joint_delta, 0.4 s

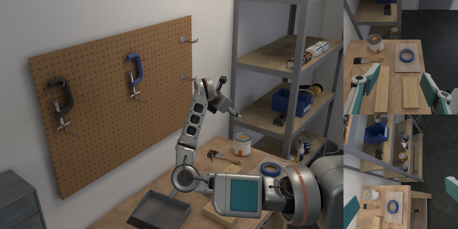R joints 152 48 -84 102 -124 136 44, 427 -288 651, 68 0 -73, -45 -78 -42, 144. L joints 113 81 -62 104 -95 109 -55, 459 406 520, 52 -53 -67, -80 -59 -15, 75. Torso joints 357. Camera -839 732 1176, 89 -5 -44, -7 -100 -4

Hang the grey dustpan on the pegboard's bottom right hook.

R500500500500499500500501 L395664445551589308474500
